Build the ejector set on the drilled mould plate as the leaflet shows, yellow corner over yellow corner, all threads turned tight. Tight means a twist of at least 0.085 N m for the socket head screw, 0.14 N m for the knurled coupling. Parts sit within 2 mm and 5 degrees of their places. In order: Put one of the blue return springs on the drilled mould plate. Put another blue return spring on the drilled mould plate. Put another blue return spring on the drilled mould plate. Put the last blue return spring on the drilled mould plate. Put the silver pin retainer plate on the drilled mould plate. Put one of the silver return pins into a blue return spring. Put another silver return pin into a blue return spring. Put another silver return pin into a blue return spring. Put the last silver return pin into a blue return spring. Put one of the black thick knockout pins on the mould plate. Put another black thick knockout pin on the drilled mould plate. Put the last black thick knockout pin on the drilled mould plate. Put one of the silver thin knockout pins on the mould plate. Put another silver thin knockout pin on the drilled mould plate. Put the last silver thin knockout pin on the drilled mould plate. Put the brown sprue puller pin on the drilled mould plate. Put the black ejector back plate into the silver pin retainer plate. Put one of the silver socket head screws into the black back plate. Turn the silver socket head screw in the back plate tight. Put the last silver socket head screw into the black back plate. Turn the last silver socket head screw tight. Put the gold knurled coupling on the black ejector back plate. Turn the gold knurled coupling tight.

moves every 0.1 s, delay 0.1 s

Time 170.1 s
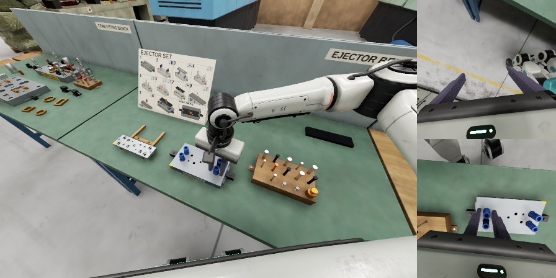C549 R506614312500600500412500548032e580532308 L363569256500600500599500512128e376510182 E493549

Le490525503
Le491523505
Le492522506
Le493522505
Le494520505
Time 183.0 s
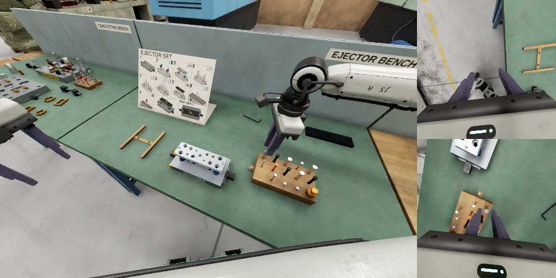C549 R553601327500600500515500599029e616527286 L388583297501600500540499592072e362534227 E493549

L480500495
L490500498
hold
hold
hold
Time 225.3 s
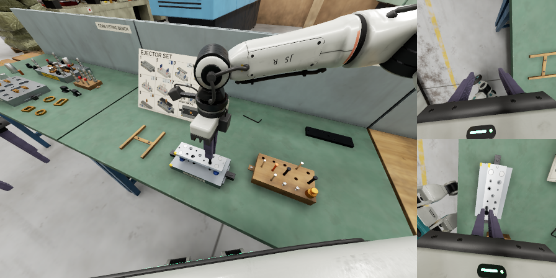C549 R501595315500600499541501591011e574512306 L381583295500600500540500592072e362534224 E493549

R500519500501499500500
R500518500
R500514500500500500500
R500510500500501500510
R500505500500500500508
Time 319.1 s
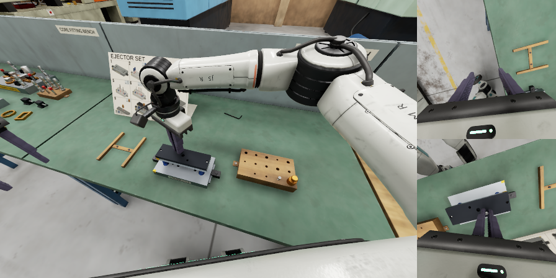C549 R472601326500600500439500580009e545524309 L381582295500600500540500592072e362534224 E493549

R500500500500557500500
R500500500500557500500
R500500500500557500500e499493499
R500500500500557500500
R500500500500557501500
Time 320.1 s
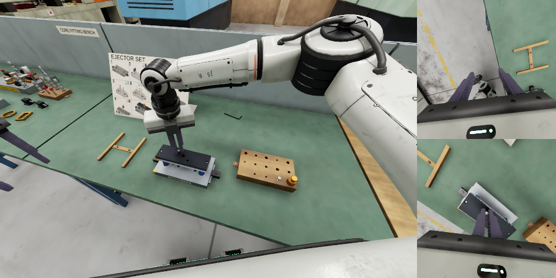C549 R473601326500600500600500504009e544517308 L381583295500600500540500592072e362534224 E493549

R500500500500557500500
R500500500500557500500
R500500500500557500500
R500500500500557500500
R500500500500553500510
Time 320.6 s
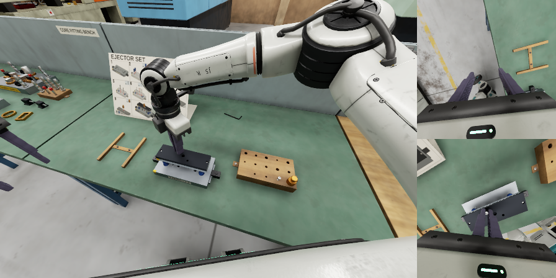C549 R472601326500600500549500413009e542513306 L381583295500600500540500592072e362534224 E493549

R500500500500533500508
hold
hold
hold
hold
R500500500500476500500
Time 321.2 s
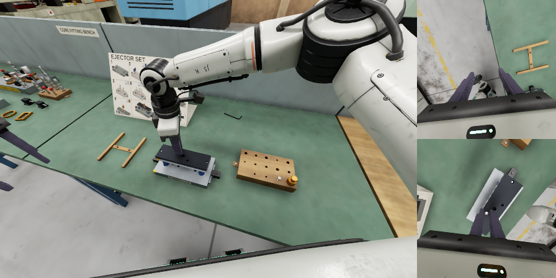C549 R473601326500600500512500401017e541512305 L381583295500600500540500592072e362534224 E493549

R500500500500452500500
R500501500500444500500
R500500500500443500500
R500500500500443500500
R500500501500443500500
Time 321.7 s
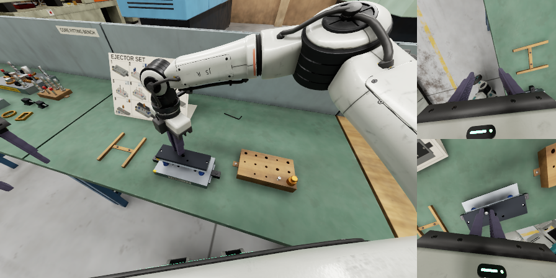C549 R472601326500600500585500448017e543517307 L381583295500600500540500592072e362534224 E493549

R500500500500443500500
R500500500501443500500e502503501
R500500500501443500500
R500500500500443500500
R500501500500443500500
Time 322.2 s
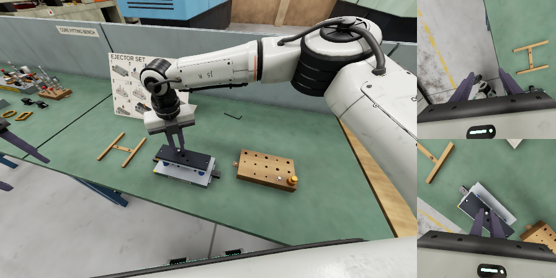C549 R472601326500600500586500552017e544520308 L381583295500600500540500592072e362534224 E493549

R500500501500443500500
R500500500500443499500
R500500500500443500500
R500500499500443500500
R500500500500443500500
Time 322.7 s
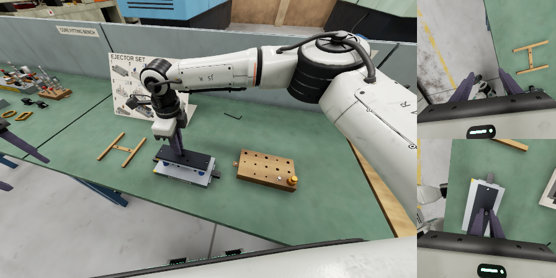C549 R473601326500600500494500600017e545524309 L381583295500600500540500592072e362534224 E493549

R500500500500442500500
R500500500500443500500
R500500500500443500500
R500500500500443500500e500500500
R500500500501443500500
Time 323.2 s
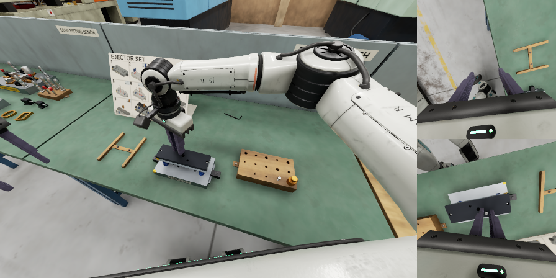C549 R472601326500600500408500540017e546526309 L381583295500600500540500592072e362534224 E493549

R500500500501443500500
R500500500500443499500
R500500500500443499500
R500501499500443500500
R500500500500447500483
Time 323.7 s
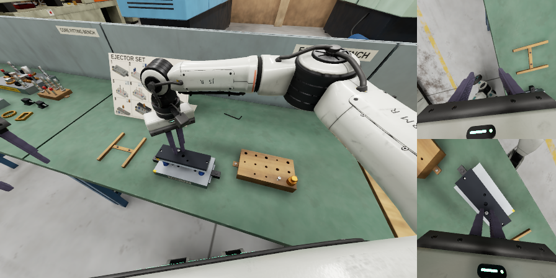C549 R473602326500600500422500437017e546528310 L381583295500600500540500592072e362534224 E493549

R500500500500467500500
R500500500500488500500
hold
hold
hold
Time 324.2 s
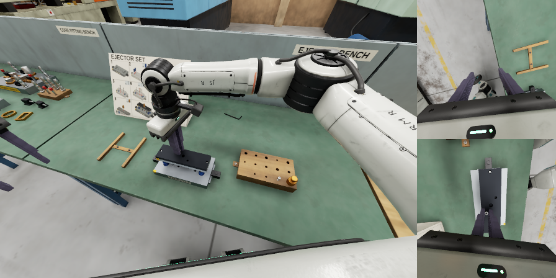C549 R473602326500600500454500411009e546529310 L381583295500600500540500592072e362534224 E493549

hold
hold
R500500500500525500500
R500500500500549500500
R500500500500556500500
R500500500500557500500
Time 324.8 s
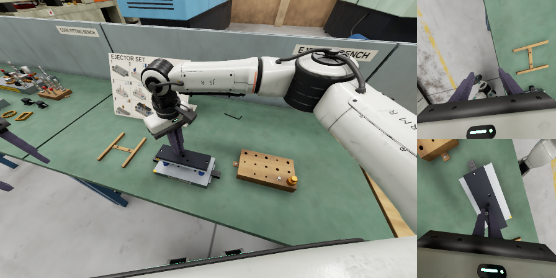C549 R473602326500600500413500451009e546528310 L381583295500600500540500592072e362534224 E493549

R500500500500557500500e499493499
R500500500500557500500
R500500500500558500500
R500500500500557500500
R500500500500557500500
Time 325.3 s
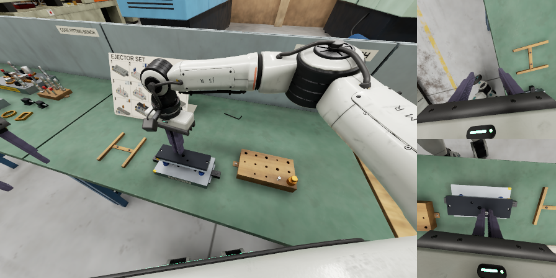C549 R472602326500600500417500556009e545525309 L381583295500600500540500592072e362534224 E493549

R500500500500557500500
R500500500500557501500
R500500500500557501500
R500500500500558500500
R500500500500558500500
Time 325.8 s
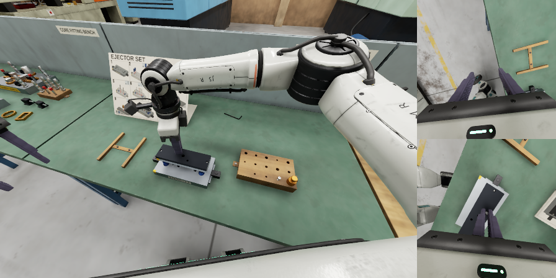C549 R472602326500600500512500599009e545523309 L381583295500600500540500592072e362534224 E493549

R500500500500557500500e499491498
R500500500500557500500
R500500500500557500500
R500500500500557501500
R500500500500557501500
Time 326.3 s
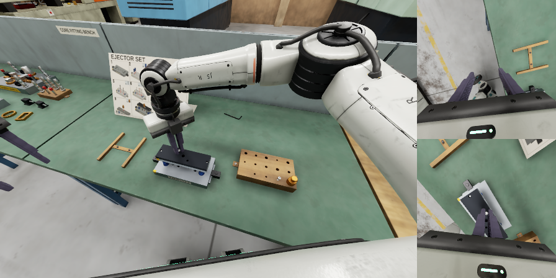C549 R472602326500600500594500535009e544520308 L381583295500600500540500592072e362534224 E493549

R500500500500557500500
R500500500499557500500
R500500500500557500500
R500500500500558500500
R500500500500558500500e496489496
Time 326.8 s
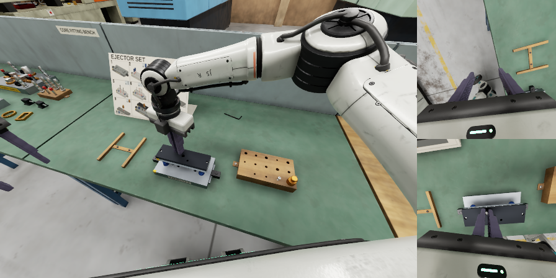C549 R473602326500600500574500433009e543516307 L381583295500600500540500592072e362534224 E493549

R500500500500557500500
R500500500500553500510
R500500500500533500508
R500500500500511500500
hold
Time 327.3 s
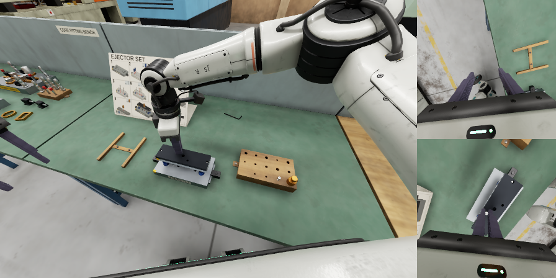C549 R473602326500600500510500400019e541512306 L381583295500600500540500592072e362534224 E493549

hold
hold
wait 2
R500500500500476500500
R500500500500452500500
R500500500500444500500
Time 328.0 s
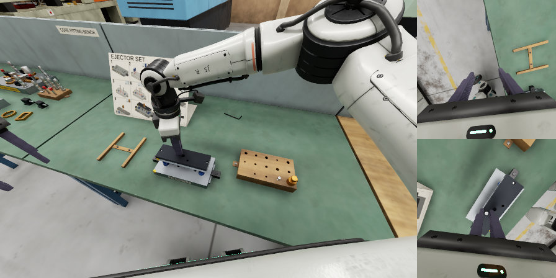C549 R472602326500600500535500406017e542514306 L381583295500600500540500592072e362534224 E493549

R500500500500444500500
R500500500500444500500
R500500501501443500500
R500500500501443500500
R500500500500444500500
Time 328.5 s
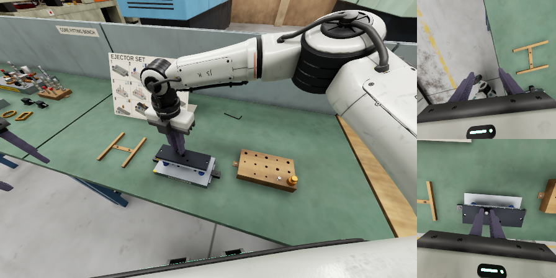C549 R473602326500600500599500487017e544519308 L381583295500600500540500592072e362534224 E493549

R500500500500444500500
R500500500500443500500
R500500500500443500500
R500501500500444500500
R500500500501444500500e500503501
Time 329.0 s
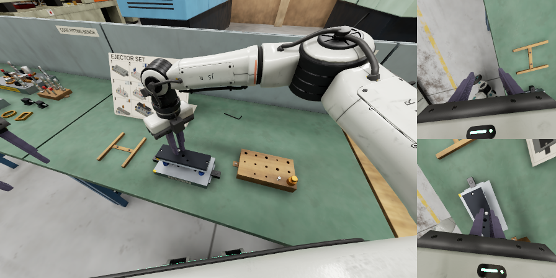C549 R472602326500600500558500581017e545523309 L381583295500600500540500592072e362534224 E493549

R500500500501443500500
R500500500500443500500
R500500500500443499500
R500500500500444499500
R499500499500444500500
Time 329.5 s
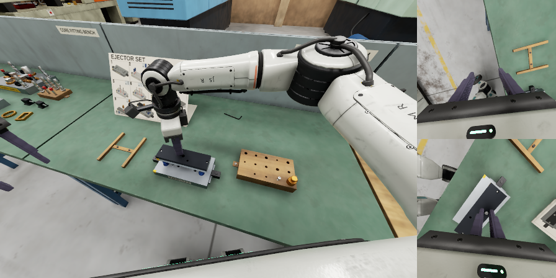C549 R472602326500600500455500589017e545525309 L381583295500600500540500592072e362534224 E493549

R500500500500443500500
R501500500500443500500
R500500500500444500500
R500500500500444500500
R500500500500443500500e499500500
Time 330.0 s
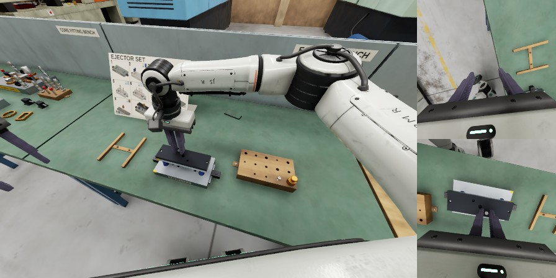C549 R472602326500600500400500503017e546528310 L381583295500600500540500592072e362534224 E493549

R500500500500447500483
R500500500501468500500
R500501500501489500500
R500500500
hold
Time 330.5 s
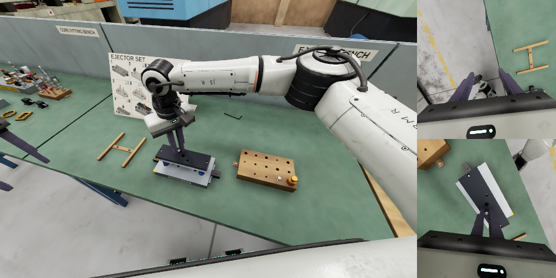C549 R472602326499600500417500444009e546528310 L381583295500600500540500592072e362534224 E493549

hold
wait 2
R500500500500524500500
R500500500499547500500
R500500500499554500500
R500500500500555500500
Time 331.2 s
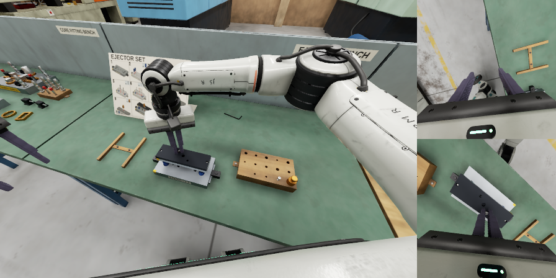C549 R472602326500600500400500497008e546527309 L381583295500600500540500592072e362534224 E493549

R500500500500556500500
R500500500500556500500
R500500500500556500500
R500500500500555500500e499494499
R500500500500555500500
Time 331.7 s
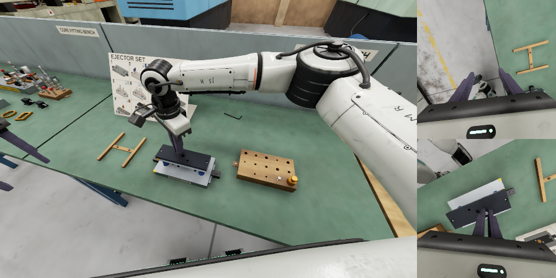C549 R472602326500600500449500586008e545525309 L381583295500600500540500592072e362534224 E493549

R500500500500556501500
R500500500500556501500
R500500500500555500500
R500500500500555500500
R500500500500556500500e498491498
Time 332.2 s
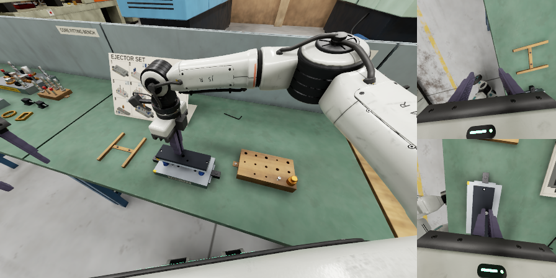C549 R473602326500600500551500586008e545523309 L381583295500600500540500592072e362534224 E493549

R500500500500556500500
R500500500500553501500
R500500500500541501500
R500500500500527500500
R500500500500514500500
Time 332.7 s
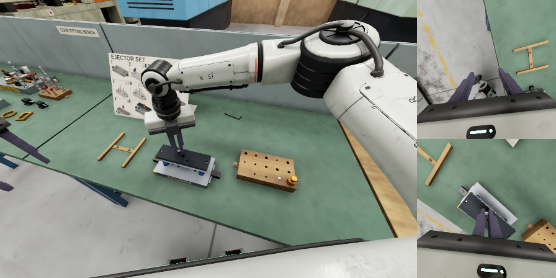C549 R472602326500600500598500521009e544520308 L381583295500600500540500592072e362534224 E493549

hold
hold
R500500500500500500510
R500500500500500500509
hold
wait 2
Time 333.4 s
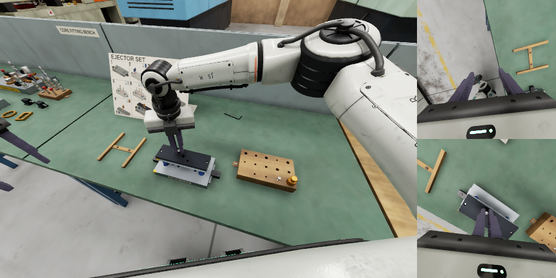C549 R472602326500600500599500517019e544519308 L381583295500600500540500592072e362534224 E493549

hold
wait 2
R504491499500498500506
R510482498500494500500
R524483494500487500500
R539490490500480499500
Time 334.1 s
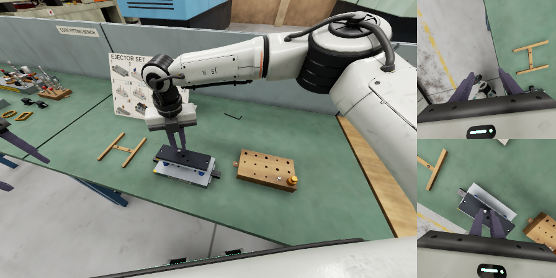C549 R476597325500600501597500524024e551516308 L381583295500600500540500592072e362534224 E493549

R549495488499477499500
R553497487499476500500
R554499487500475500500
R554500487500474499500
R554500487499474499500e551500485
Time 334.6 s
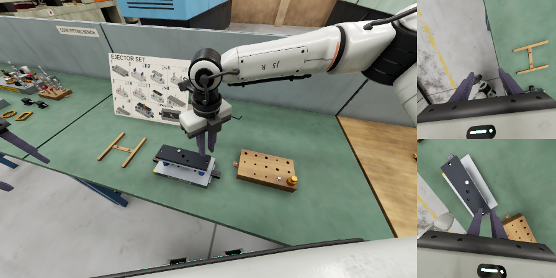C549 R503595318499600501577500564024e580515306 L381583295500600500540500592072e362534224 E493549

R554501486499474499500
R554501486500475499500
R554502487500475499500
R554503487499475499500
R554505487499474499500
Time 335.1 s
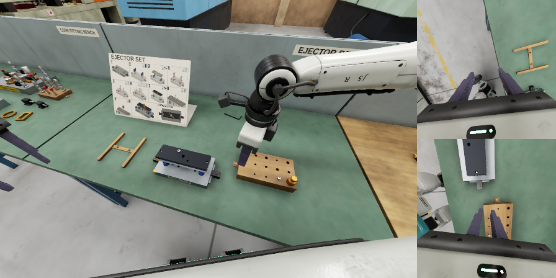C549 R533595311499600501538500593024e609519291 L381583295500600500540500592072e362534224 E493549

R553508487500474499500e542513459
R550512488500475499500e536514458
R539518491500479499500
R526523494499483499500
R513520497499490499500
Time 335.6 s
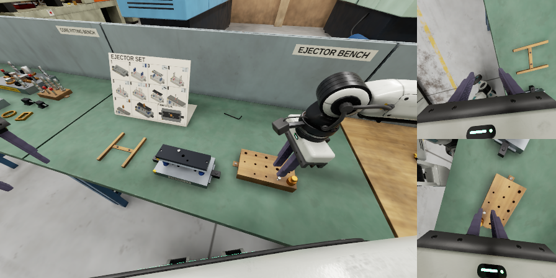C549 R558602304499600500494500600024e627527271 L381583295500600500540500592072e362534224 E493549

R504514499500497499500
R500509500
R500505500
hold
hold
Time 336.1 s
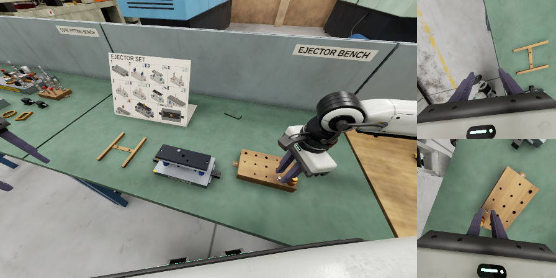C549 R560608304500600500488500599024e627528271 L381583295500600500540500592072e362534224 E493549

hold
R499505501
R499510502
R500509501
R500506500
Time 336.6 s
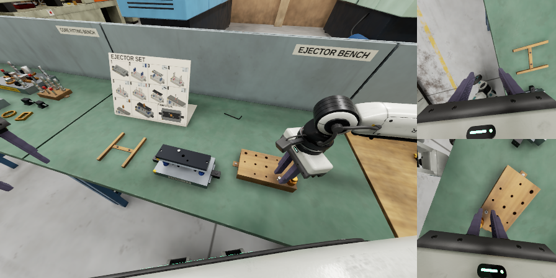C549 R560611304500600500488500599024e627529272 L381583295500600500540500592072e362534224 E493549

R500503500
hold
hold
R500500500500500500476
hold
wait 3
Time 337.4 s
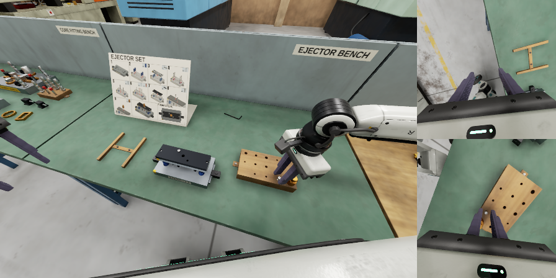C549 R560612304500600500488500599010e627529272 L381583295500600500540500592072e362534224 E493549

hold
hold
hold
R499487500500495500500
R496474500500488500500
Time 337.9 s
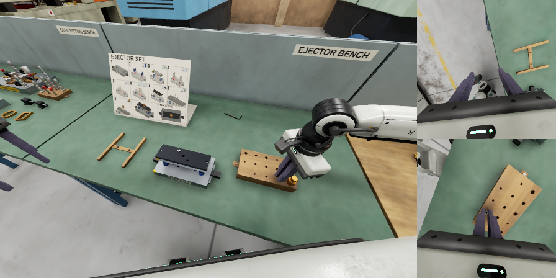C549 R560611304500600500487500599008e627529272 L381583295500600500540500592072e362534224 E493549

R484468502500476500500
R472469504500466499500e482480525
R462475506500462499500e474478533
R456483507500462500500e467483536
R454490507500462500500e463488536
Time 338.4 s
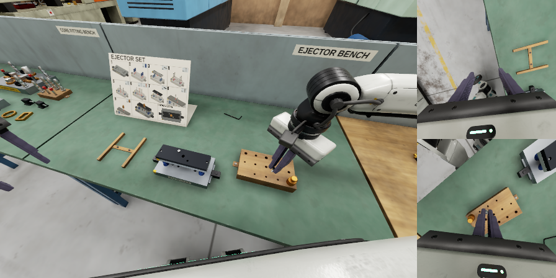C549 R547596306501600500437500577008e615520285 L381583295500600500540500592072e362534224 E493549

R453493507500462501500e460491533
R452496507500462501500e459494530
R452498507500462501500e457497527
R452499507500462501500e455500524
R453500507500461501500e456501520
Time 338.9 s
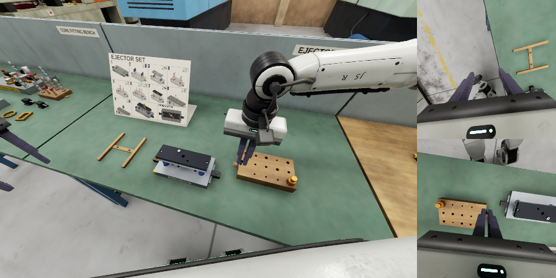C549 R520593310500600499401500515008e591517302 L381583295500600500540500592072e362534224 E493549

R453500507501461500500
R452500507501462501500
R452500507500462501500
R454500507501462501500
R459500507501466501500
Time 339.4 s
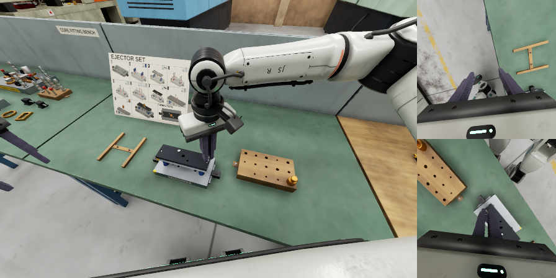C549 R493593314500600499417500444008e566519309 L381583295500600500540500592072e362534224 E493549

R466501506501472500500
R479504503501483500500
R492508501
R500507501500499501500
R501504500
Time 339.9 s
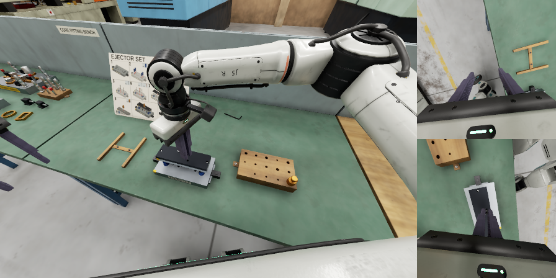C549 R481595316500600500441500419008e556522310 L381583295500600500540500592072e362534224 E493549

R500502500
hold
hold
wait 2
R500504500
R500507500
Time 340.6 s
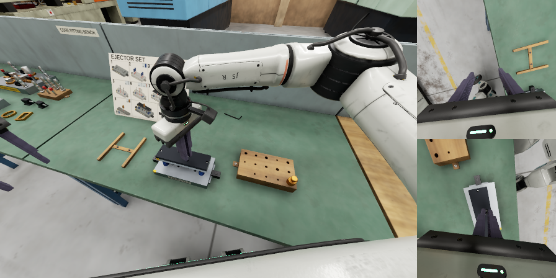C549 R481596316500600500442500419008e556523310 L381583295500600500540500592072e362534224 E493549

R500508500
R500508500
R500507500
R500505500
R500503500
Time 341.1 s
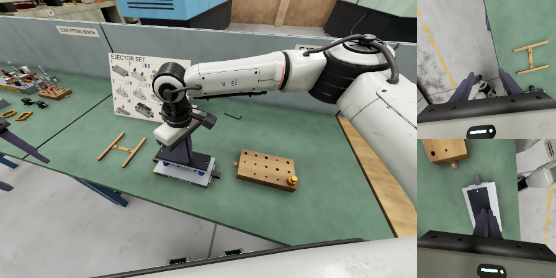C549 R481600316500600500442500419008e556525310 L381583295500600500540500592072e362534224 E493549

hold
hold
R500502500500523500500e499494499
R500502500500546500500
R500502500500554500500
R500501500500555500500
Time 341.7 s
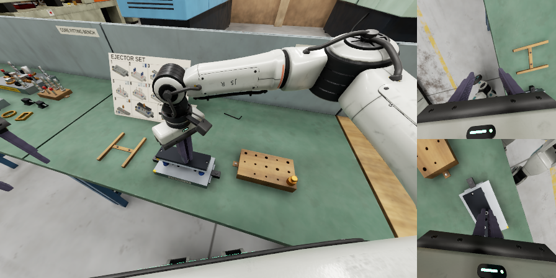C549 R481600316500600500412500452008e555522310 L381583295500600500540500592072e362534224 E493549

R500501500500555500500
R500501500500555501500
R500501500500555501500
R500501500500555500500
R499501500500554500500e498491498
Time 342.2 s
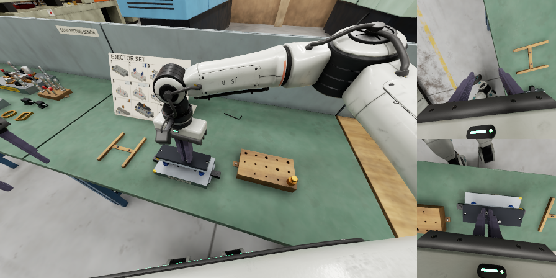C549 R481600316500600500414500552008e555520310 L381583295500600500540500592072e362534224 E493549

R499501500500554501500
R499501500500554501500
R499501500500555501500
R499501500500555501500
R499501500500554501500
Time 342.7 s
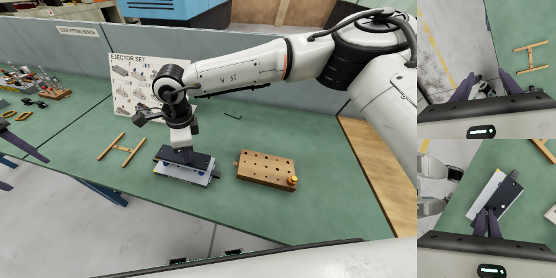C549 R481600316500600500502500600008e554516309 L381583295500600500540500592072e362534224 E493549

R499501500500554501500e497489497
R499501500500554501500
R499501500500554500500
R499501500499554500500
R499501500500555501500
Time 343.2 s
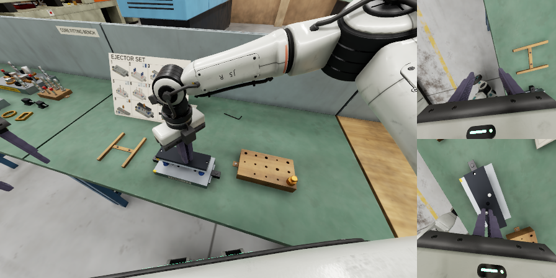C549 R481601316501600500587499550008e552511307 L381583295500600500540500592072e362534224 E493549

R499501500500555501500
R499501500500554500500
R499501500500554500500e494488495
R499501500500554501500
R499501501500554500500
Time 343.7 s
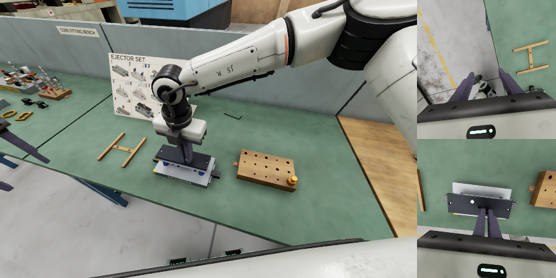C549 R481601316500600500587500450008e550505305 L381583295500600500540500592072e362534224 E493549

R499501501500554500500
R500501500500551500510
R500501500500531500500
R500500500500510500500
R500500500
